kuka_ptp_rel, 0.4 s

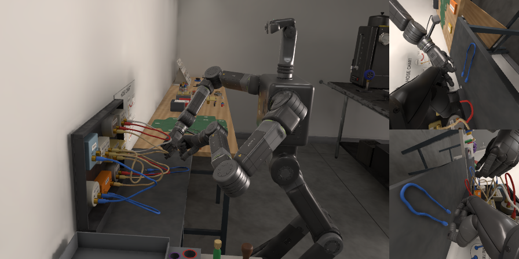R joints 94 42 -129 103 35 -3 -2, 494 -107 889, 62 9 -78, -14 99 0, 10, tips 18 29 106, 18 65 108, 7 44 74, -10 40 66, -22 39 60. L joints 44 34 -72 129 9 -69 -5, 410 29 944, 70 18 -69, -24 97 1, 10, tips 18 -29 107, 18 -64 107, 6 -43 74, -10 -40 66, -21 -39 60. Torso joints 347. Base. Camera 309 1445 1513, 3 -96 -29, -100 -4 4

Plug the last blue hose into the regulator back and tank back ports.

R: PTP_REL {A1 -0.37, A2 -6.19, A3 -4.50, A4 -12.12, A5 -4.38, A6 16.94, A7 -3.04}
R: GRIP(10.1)
L: PTP_REL {A1 -0.11, A2 -1.49, A3 -0.37, A4 -1.29, A5 -0.71, A6 -0.10, A7 0.01}
L: GRIP(9.9)
